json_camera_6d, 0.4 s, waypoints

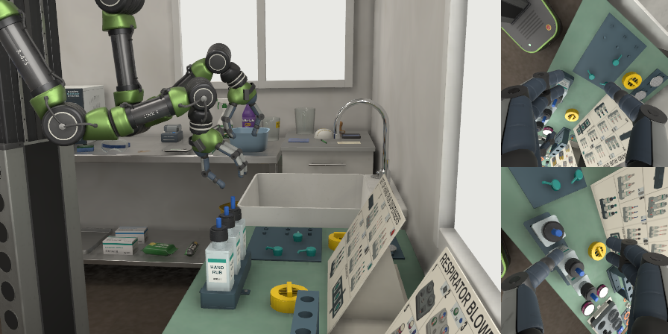R -52 27 1438, 56 82 10, 74 -45 -50, 57, tips 0 -38 145, 12 37 146, -12 37 147. L -22 -105 1644, 2 98 20, 94 -9 33, 54, tips 0 36 145, 12 -35 146, -12 -35 146. Base. Camera 592, -2 -98 -20
{"right": {"position": [-0.052, 0.027, 1.438], "rotation": [0.370, -0.355, 0.859, 0.738, -0.449, -0.504], "gripper": 0.057, "thumb": [0.000, -0.038, 0.145], "index": [0.012, 0.037, 0.146], "middle": [-0.012, 0.037, 0.147]}, "left": {"position": [-0.022, -0.105, 1.644], "rotation": [-0.344, -0.184, 0.921, 0.939, -0.091, 0.332], "gripper": 0.054, "thumb": [0.000, 0.036, 0.145], "index": [0.012, -0.035, 0.146], "middle": [-0.012, -0.035, 0.146]}, "base": [0.000, 0.000, 0.000]}

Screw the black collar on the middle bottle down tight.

{"right": {"position": [-0.054, 0.026, 1.420], "rotation": [-0.324, -0.113, 0.939, 0.721, -0.672, 0.167], "gripper": 0.057, "thumb": [0.000, -0.038, 0.145], "index": [0.012, 0.036, 0.146], "middle": [-0.012, 0.037, 0.147]}, "left": {"position": [-0.022, -0.105, 1.644], "rotation": [-0.344, -0.185, 0.921, 0.939, -0.092, 0.332], "gripper": 0.055, "thumb": [0.000, 0.036, 0.145], "index": [0.012, -0.035, 0.146], "middle": [-0.012, -0.036, 0.146]}, "base": [0.000, 0.000, 0.000]}
